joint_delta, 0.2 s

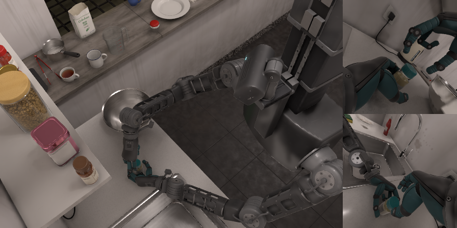R joints 18 38 -9 106 -119 82 150, 521 -269 135, 0 -1 -100, 63 78 -1, 57, tips 15 11 125, 24 83 125, 6 83 125, -10 40 66. L joints 35 -6 -69 55 77 2 36, 519 -285 44, -7 -96 -27, -100 7 0, 51, tips 15 -13 124, 24 -77 126, 7 -80 126, -10 -40 66. Torso joints 484. Base. Camera 615 337 1407, -23 -49 -84, -87 50 -5

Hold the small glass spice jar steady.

R500500500500500500500499t500500500i500500500m500500500r500500500 L499500502500499498498494t500497500i500501500m500503500r500500500 B500500500
